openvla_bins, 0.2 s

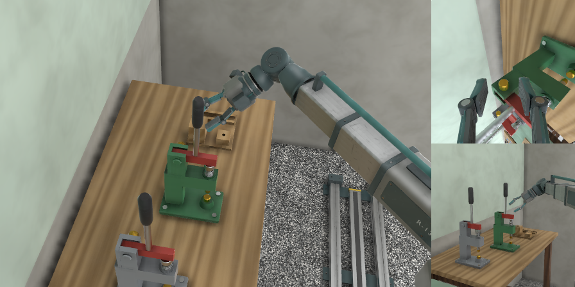R -29 -63 1228, -79 55 25, 59 60 54, 44. Camera 1127, 6 -66 -75

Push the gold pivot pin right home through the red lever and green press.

done
